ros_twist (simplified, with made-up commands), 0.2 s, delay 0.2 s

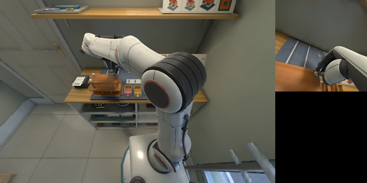R 607 258 207, 0 0 -100, 90 -45 0, 0, tips 22 59 175, 33 75 177, 9 75 177, -14 58 89, -30 56 80. Base. Camera 18 148 655, 64 -8 -77, -12 -99 0

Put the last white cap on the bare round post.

twist: {linear: {x: 0.084, y: -0.171, z: -0.042}, angular: {x: -0.01, y: 0.00, z: -0.06}}
gripper: {position: 0.020}
thumb: {thumb_x: 0.000, thumb_y: 0.000, thumb_z: 0.000}
index: {index_x: 0.000, index_y: 0.005, index_z: -0.001}
middle: {middle_x: 0.000, middle_y: 0.000, middle_z: 0.000}
ring: {ring_x: 0.001, ring_y: 0.001, ring_z: 0.007}
little: {little_x: -0.001, little_y: 0.000, little_z: 0.012}
cmd_vel: {linear: {x: 0.000, y: 0.000}, angular: {z: 0.00}}
